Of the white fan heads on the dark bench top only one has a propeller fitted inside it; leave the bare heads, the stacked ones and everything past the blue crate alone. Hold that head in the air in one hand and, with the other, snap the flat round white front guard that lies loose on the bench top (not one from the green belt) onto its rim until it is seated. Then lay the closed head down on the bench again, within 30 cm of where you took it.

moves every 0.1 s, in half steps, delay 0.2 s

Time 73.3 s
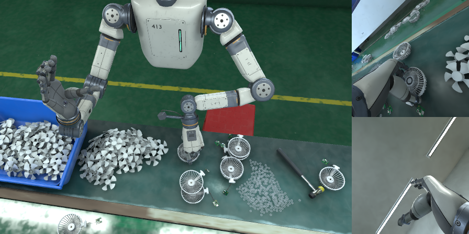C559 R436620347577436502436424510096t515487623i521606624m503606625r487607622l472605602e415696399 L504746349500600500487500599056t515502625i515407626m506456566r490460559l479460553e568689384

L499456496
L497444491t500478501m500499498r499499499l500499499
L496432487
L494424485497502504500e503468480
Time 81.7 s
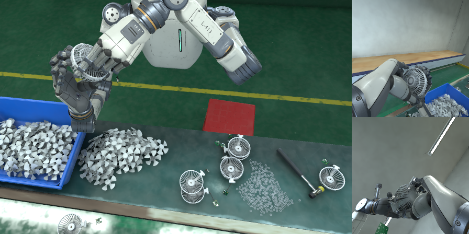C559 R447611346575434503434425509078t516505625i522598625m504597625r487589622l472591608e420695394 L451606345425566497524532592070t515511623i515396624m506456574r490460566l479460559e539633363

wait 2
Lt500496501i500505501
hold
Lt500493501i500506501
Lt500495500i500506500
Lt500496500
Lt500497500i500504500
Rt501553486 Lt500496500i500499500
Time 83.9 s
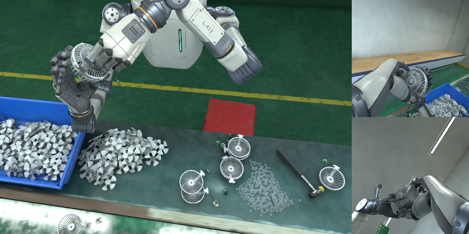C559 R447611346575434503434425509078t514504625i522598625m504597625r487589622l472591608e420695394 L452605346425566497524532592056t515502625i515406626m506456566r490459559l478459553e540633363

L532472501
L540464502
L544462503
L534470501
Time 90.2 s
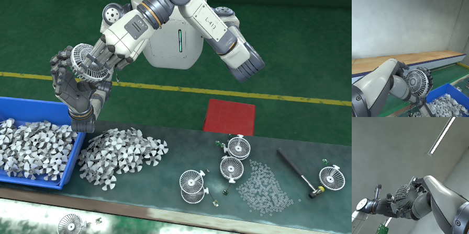C559 R447611346575434503434425509078t515504625i520598625m504597625r488589622l472591608e420695394 L453604346425566497524532592053t515500625i515408625m506456574r490460566l479461559e541631364

Lt500492491
Lt500496493i500504492
Lt500498494i500502495
Lt500498499i500502500
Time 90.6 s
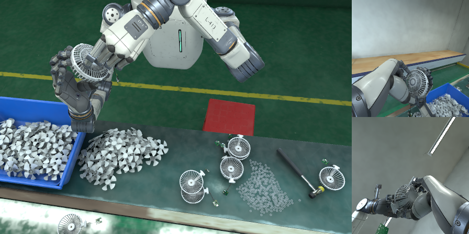C559 R447611346575434503434425509078t515504625i520598625m504597625r488589622l472591608e420695394 L453604346425566497524532592039t516491617i515417615m506456574r490460566l479461559e541631364

Lt500492498i501507500m500500499r500500498l500500499
Lt500498497i500500499m500500501r501500500l500500501
Ll500500501
Lm500500501r500500501
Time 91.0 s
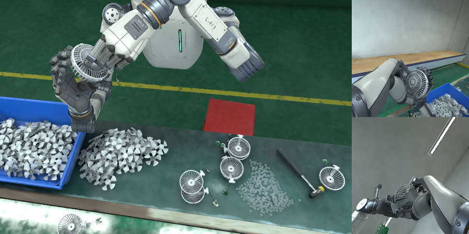C559 R447611346575434503434425509078t515504625i520598625m504597625r488589622l472591608e420695394 L453604346425566497524532592033t516486614i516421614m506456574r490460565l479461559e541631364

hold
hold
R502498500 L500504500
R506496501 L498506502
R508494501 L496506501
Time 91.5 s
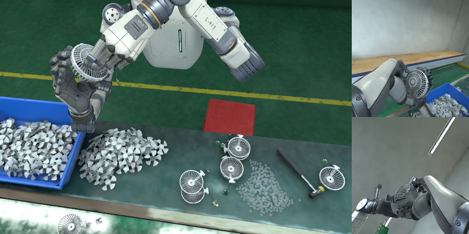C559 R447611346575434503434425509078t515504625i520598625m504597625r488589622l472591608e420695394 L453604346425566497524532592037t515488612i515418613m506456575r490460566l479461560e541632363

R506494501 L494506501
R504494499 L494506499
R506494499 L492508499
R510494501 L492510501
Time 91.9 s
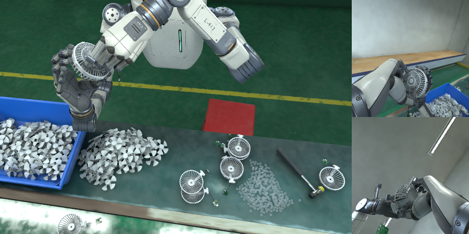C559 R448610347575434503434425509078t515504625i520598625m504597625r488589622l472591608e421695394 L453605346425566496524532592037t515489612i515418613m506456575r490460566l479461560e540632363

R512492502 L490512501
R514490502 L488514500t499500500i500501501
R516488502 L484516500
R518488505 L484518502i500501502
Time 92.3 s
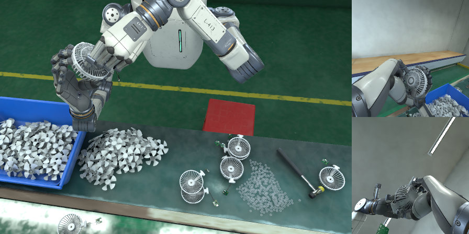C559 R448610346575434503434425509078t515504625i520598625m504597625r488589622l472591608e421694393 L452605345425566496523533592037t515489612i515417612m506456575r490460566l479461560e540632363

R519486505t505555486i500466499m500482499r500495500 L482520501t500500501
Li500502502
L482522501
Lt500501502
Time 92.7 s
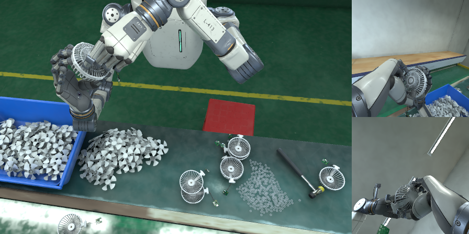C559 R449610346575434502434426509078t514504625i521598625m504597625r487589622l472591608e421694393 L452604345424565495523533592037t514488611i515417613m506456575r490460566l479461560e540632363

Rr501497500 Lt501501502i501502502
hold
Lt501501502i501502502
hold
Li500502502
hold
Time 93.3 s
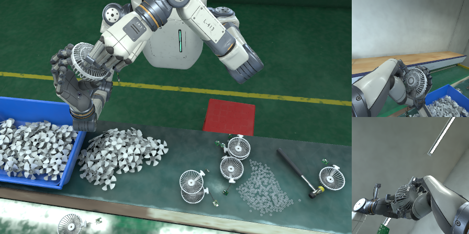C559 R449610346575434502434426509078t514504625i522598625m504597625r487589622l472591608e421695393 L452604345424565495523533592037t515489612i515418613m506456575r490460566l479461560e540632363

R522484503 L479524503t500500502i500502502
R524482504498500502500 L477526503t501500502
Re503490492
R523484506
R521488505 L481526503
R519490505 L483524504
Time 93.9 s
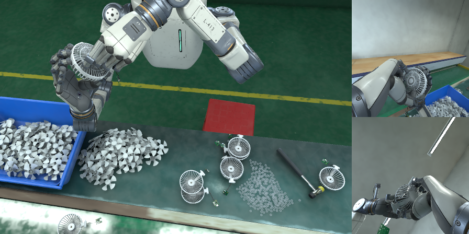C559 R449609346574433502433426509078t514504625i522598625m504597625r487589622l472591608e421694393 L452604345424565495522533592037t515489612i515418613m506456575r490460566l479461560e540632363

R516492504 L487520504
R512492504 L490516502t501499502
R510494503 L491514503
R506496501 L494510501
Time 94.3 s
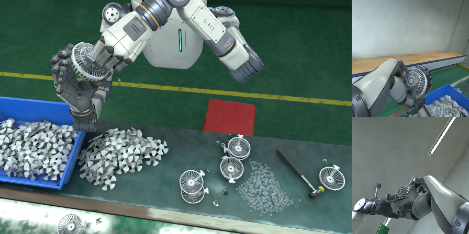C559 R448610346575434503434426510078t515504625i522598625m504597625r487589622l472591608e421694394 L452604345425566496523533592037t515489613i515418614m506456575r490460566l479461560e540632363

R504498501 L496508501
R500500502 L500504502
R498504502 L504500503t500499500
R494506501 L506496501500500500500t500501503i500496507
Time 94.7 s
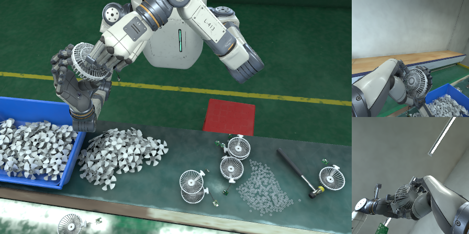C559 R448610346575434503434425510078t515504625i522597625m504597625r487589622l472591608e420694394 L453605346425566496524532592036t516489614i515418615m506456575r490460566l479461560e540632363

R494506499 L506494499t500510509i500483511
R496502499 Lt500521510i500481509
Lt500519507
Lt500512501i501494499
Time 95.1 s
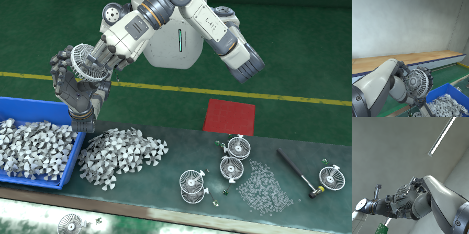C559 R447611346575434503434425510078t515504625i522597625m504597625r487589622l472591608e420694394 L454604346425566496524532592059t516503624i515400626m506456575r490460566l479461560e541632363

Lt499504499i500497499
hold
hold
Lt500501500
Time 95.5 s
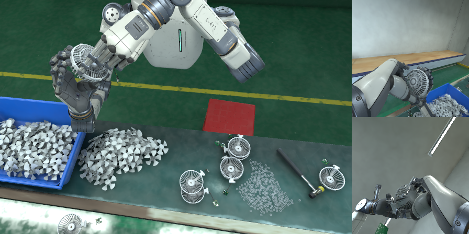C559 R447611346575434503434425510078t515504625i522597625m504597625r487589622l472591608e420694394 L454604346425566496524532592068t515510624i515397625m506456575r490460566l479461560e541632363

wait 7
L496504501
L490508501500502498500
L488510498503502496500
L490510497
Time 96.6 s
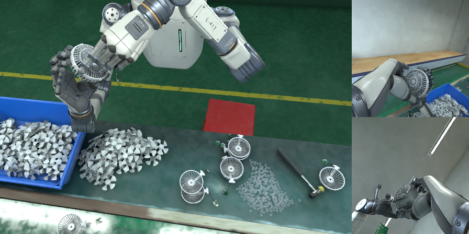C559 R447611347575434503434425510078t515504625i522597625m504597625r487589622l472591608e420694394 L453605346425567497525532592069t515511623i515397625m506456575r490460566l479461560e540632363

L494506499
hold
hold
Lt500496501i500505501
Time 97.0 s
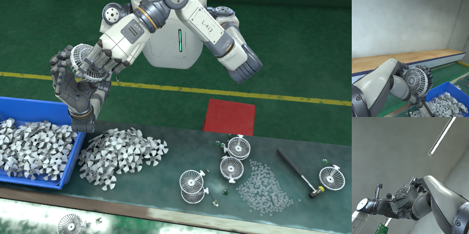C559 R447611346575434503434425510078t515504625i522597625m504597625r487589622l472591608e420694394 L451606345426567498525531592069t515511623i515397625m506456575r490460566l479461560e539632363

hold
Lt500493501i500504500
Lt500495500i500495499
Lt500496500
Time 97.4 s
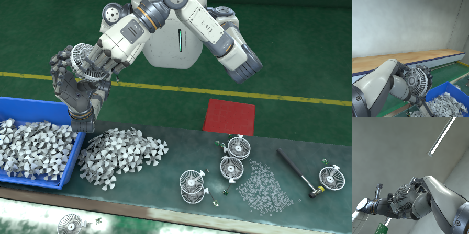C559 R447611347575434503434425510078t516504625i522597625m504597625r487589622l472591608e420694394 L451606345426567498525531592061t515506625i515404627m506456575r490460566l479461560e539632363

Lt500496500
Lt500496500
Rt503555486 Lt500496500
Lt500499500i500499500
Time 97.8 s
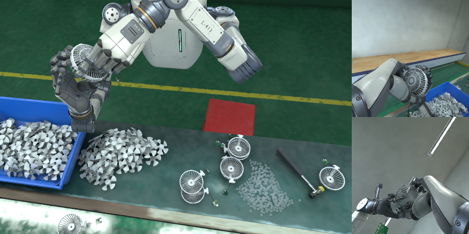C559 R447611346575434503434425510078t515504625i522597625m504597625r487589622l472591608e420694394 L451606345426567498525531592058t515501625i515400626m506456575r490460566l479461560e539632363

Lt500496501i500504501m500500498r500500499l500500499
Lt500494501i500506502m500500497r500500497l501500497
Lt500493501i500507502m500500497
Li500505501m500500497r500500497
Lm500500497r500500497l500500497
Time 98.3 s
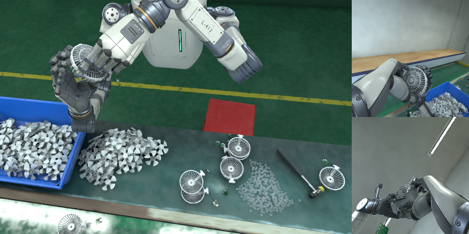C559 R447611346575434503434425510078t515504625i522597625m504597625r487589622l472591608e420694394 L451606346426567498525531592056t515500625i515402626m506456572r490460564l479461558e539632363

Lm500500497
Lm500500497r500500497
Lt500493500m500500497r500499497l501499498
hold
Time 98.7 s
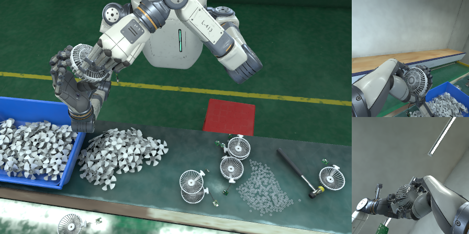C559 R447611346575434503434425510078t515504625i522597625m504597625r487589622l472591608e420694394 L451606345426567498525531592055t515500625i515403626m506456568r490460560l479461555e539632363

Lm500500497l500499498
hold
L500498500m500499498r500499499l500499499
L502496500
L504496501
L506496499
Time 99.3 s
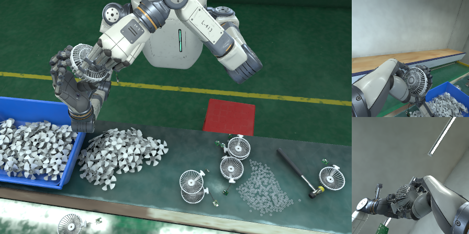C559 R447611346575434503434425510078t514504625i522597625m504597625r487589622l472591608e420694394 L451606346426567498525531592055t515499624i515403626m506455564r490459558l479459552e539632363

hold
Lt501492501i500506501r499499499
hold
hold
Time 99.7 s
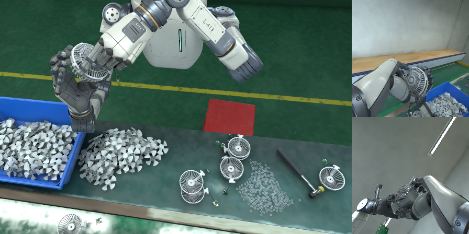C559 R447611347575434503434425510078t514504625i522597625m504597625r487589622l472591608e420694394 L452605345426567498525531592055t515498625i515402626m506455564r490458557l479459552e540632363

hold
L514486502504498499500
L530472502508492499500
L538466502512486500500
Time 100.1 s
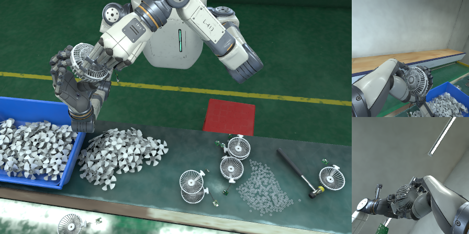C559 R447611346575434503434425510078t514504625i522597625m504597625r487589622l472591608e420694394 L453604346426568498525529592055t515498625i515402626m506455564r490458557l479458552e540631363

L536466501518484501500
L528472500516486500500
L520480499512488500500
L512490500
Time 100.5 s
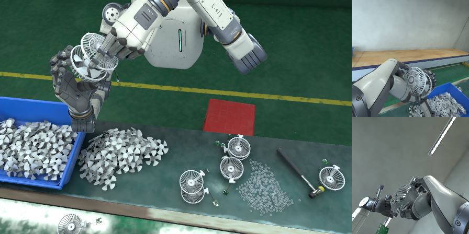C559 R447611346575434503434425510078t514504625i522597625m504597625r487589622l472591608e420694394 L461597346426568498514518597055t515498625i515402626m506455564r490458557l479458552e541625366

L504496501502498500500
hold
hold
hold
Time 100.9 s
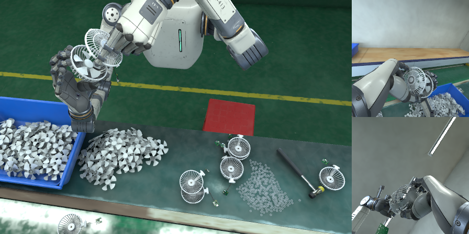C559 R447611346575434503434425510078t514504625i522597625m504597625r487589622l472591608e420694394 L462596346426568498512516598055t515498625i515402626m506455564r490458557l479458552e541623367

L484516502498500498500
L467530503
L459534504499498496500
Rt505555486r501496500 L463530503
L474524500
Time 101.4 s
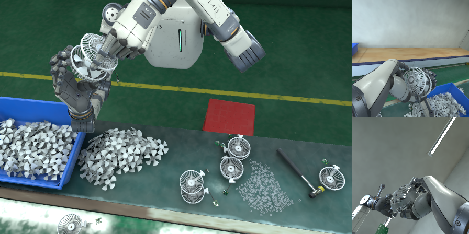C559 R447611346575434503434425510078t514504625i522597625m504597625r487589622l472591608e420694394 L456602346428569496511517598055t515498625i515402626m506455564r490458557l479458552e539625366

L482518499
L488512500
L490508501
L492506499
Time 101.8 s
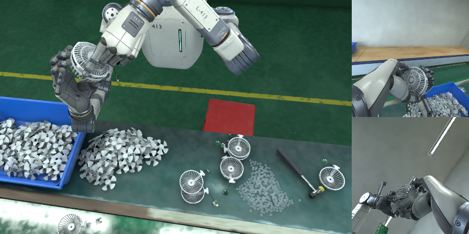C559 R447611346575434503434425510078t515504625i522597625m504597625r487589622l472591608e420694394 L452605346428569496511517598055t515498625i515402626m506455564r490458557l479458552e536626365

L494506499
L496506499
L498508502
L500508500
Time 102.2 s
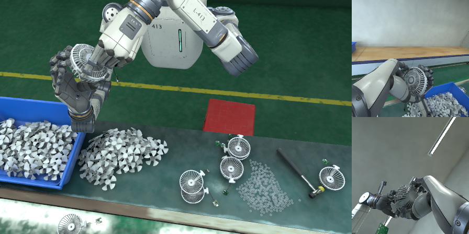C559 R447611346575434503434425510078t515504625i522598625m504597625r487589622l472591608e420694394 L451606346428569496511517598055t515498625i515402626m506455564r490458557l479458552e536627365

Lt499494500
L500506500
hold
hold
hold
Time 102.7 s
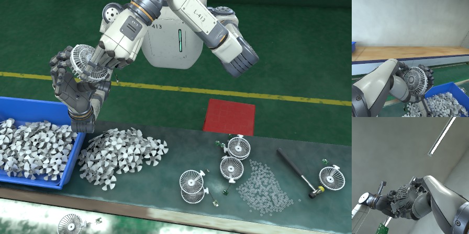C559 R447612346575434503434425510078t515504625i522597625m504597625r487589622l472591608e420694394 L451607346428569496511517598055t516498625i515402626m506455564r490458557l479458552e536627364

hold
L500500500
L502498500
hold
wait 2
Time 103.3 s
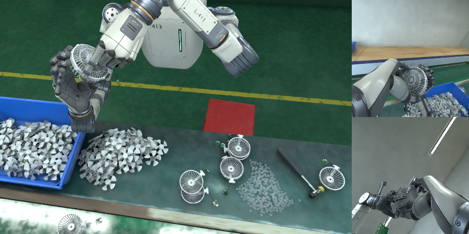C559 R447611346575434503434425510078t515504625i522597625m504597625r487589622l472591608e420694394 L452606346428569496511517598055t516498624i515402626m506455564r490458557l479458552e536627365

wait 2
Lt499497500i500503501
Lt500501500i499500500
Lt500502500i500498500
Lt500504500i500496499
Lt500510499i501494498m500501503r500500502l500501502
Li501496499m500501505l500502504
Li500499500m500500506r500502506l500501503
Lm500500506r500500504l501501505
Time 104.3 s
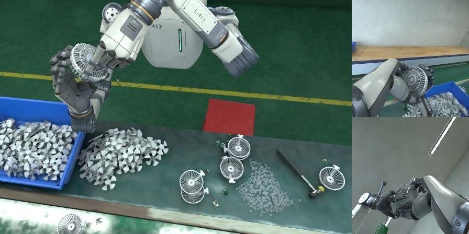C559 R447611347575434503434425510078t515504625i522597625m504597625r487589622l472591608e420694394 L452607346428569496511517598066t516508624i515397625m506456567r490458559l478459554e536627365

Lm500500505r500500504l501501504
Lr500500502l501501503
Lm500500502r500500502
Ll500500501
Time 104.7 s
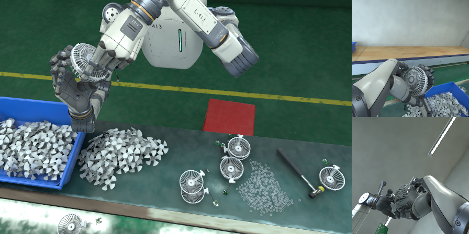C559 R447611347575434503434425510078t515504625i522597625m504597625r487589622l472591608e420694394 L452606346428569496511517598068t516510623i515397625m506456574r490459565l479461559e536627365

Lr500500502
hold
Lr500501501
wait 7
L504494501500500502500
L506488499501500504500
L508486499501500504500
L508488499499500504500
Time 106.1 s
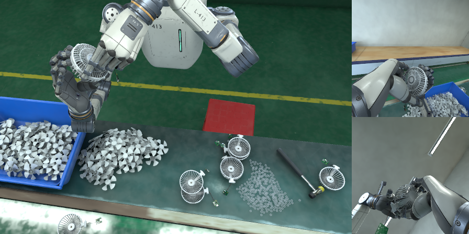C559 R447611346575434503434425510078t515504625i522597625m504597625r487589622l472591608e420694394 L452605346427568496511517598068t516510623i515397625m506456574r490460566l479461560e537627365

L506492499
hold
hold
Lt500492501i500507501
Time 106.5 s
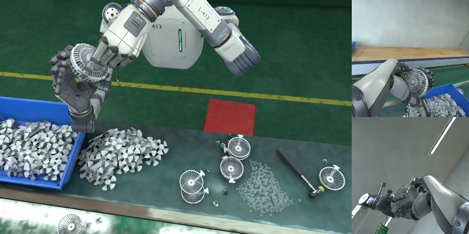C559 R447611346575434503434425510078t515504625i522597625m504597625r487589622l472591608e420694394 L453603346426567496511517598068t516510623i515397625m506456574r490460566l479461560e537627365

Lt500486499i500513499
Lt500485496i500513497
Lt499487490i500511491
Lt500491495i500507497
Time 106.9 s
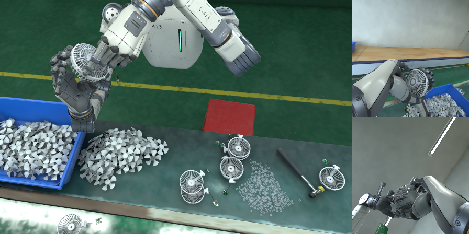C559 R447611346575434503434425510078t515504625i522597625m504597625r487589622l472591608e420694394 L453603346426567496510517598049t516497623i515410624m506456574r490460566l479461560e537627365

Lt500491500i500509499m500500498r500500498l500500498
Lt500499497i500502494m500500501r500500501l501500500
Lt500497497i500502499m500501500r500500499
Lt500493495i501505499m500500498r500500498l501499499
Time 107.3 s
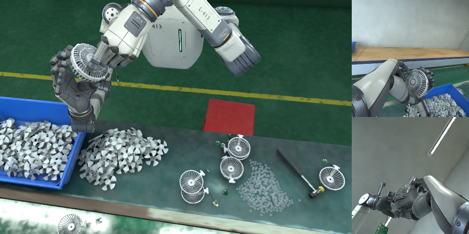C559 R447611346575434503434425510078t515504625i522597625m504597625r487589622l472591608e420694394 L453603346426567496510517598034t516487617i515420617m506456574r490460566l479461559e537627365

Lt500501498i500498500m500500501r500500501l500500501
Rt503555485r500497500 Lt500498501i500504497m500500499r500500499l500500499
Lt499507499i499496495m500500502r500500502l500500501
Lt500499500i500501500m500499500r500499500
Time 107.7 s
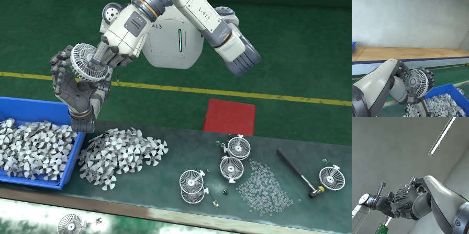C559 R447611346575434503434425510078t515504625i522597625m504597625r487589622l472591608e420694394 L453603346426567496510517598032t516485614i516420617m506457574r490460565l479461559e537627365

Lt501493497i501506499m500500498r500499498l500500498
Lt500502498i500498499m500500501r500500501l500500501
Lr500501501l500500501
Lm500500502
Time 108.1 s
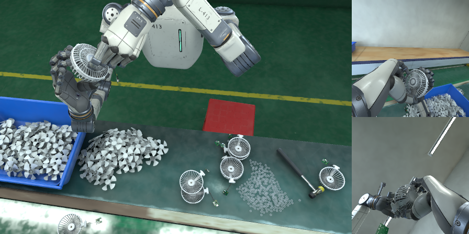C559 R447611346575434503434425510078t515504625i522598625m504597625r486589622l472591608e420694394 L453603346426567496510517598027t516482613i516424615m506456573r490459564l479461558e537627365

hold
hold
R502498500 L498504500
R506496501 L496506499
R508494499 L494506501
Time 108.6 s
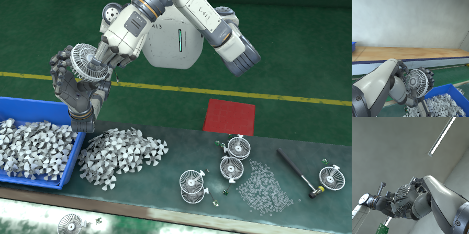C559 R447611346575434503434425510078t515504625i522598625m504597625r486589622l472591608e420694394 L453603346426567496510517598037t515489612i515418614m506456575r490460566l478461560e537627365

R506494499 L494506501
R504494501 L494506499
R506494501 L494508499
R508494501 L492510501
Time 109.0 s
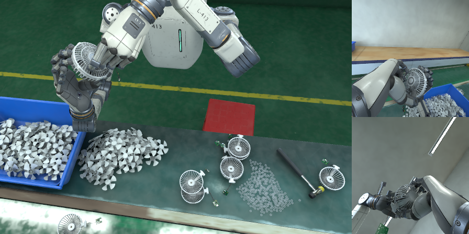C559 R448610346575434503434425510078t515504625i522598625m504597625r486589622l472591608e420694394 L452604346426567496510518598037t515489612i515418613m506456575r490460566l478461560e537628364

R512492502 L490512501
R514490502 L488514500502502498500
R516488502 L486516502
R516486502 L484518502t500500501
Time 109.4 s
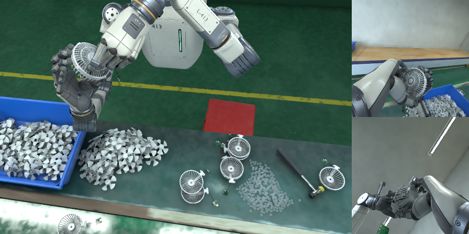C559 R449610346575434503434426510078t514504625i522598625m503597625r486589622l472591608e421694394 L452604346425566496510518598037t515489612i515417612m506456575r490460566l478461560e537628364

R518486505 L482520501
R519486505 Li500501502
Lt501500502
hold
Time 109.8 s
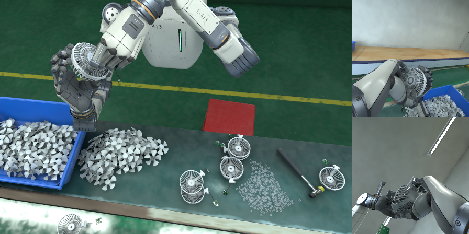C559 R449610346575433502433426509078t513504625i522598625m503597625r486590622l472591608e421694394 L452604346425566495510518598037t514489612i515417612m506456575r490460566l478461560e537628364

hold
Li500501503
hold
Li500502503
Lt502500502
hold
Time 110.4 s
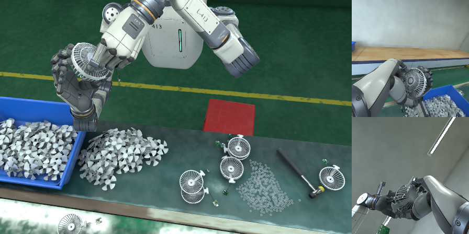C559 R449610346574433502433426509078t514504625i522598625m503597625r486590622l472591608e421694394 L452604345425566495510518598037t515489612i515418614m506456575r490460566l478461560e537628364

R516488504 L483520504
L485520504t502500502i500501502
R514490504 L487518504
R514492502 L488516502
R512492502 L488516502i500501501
R510492503 L490514502
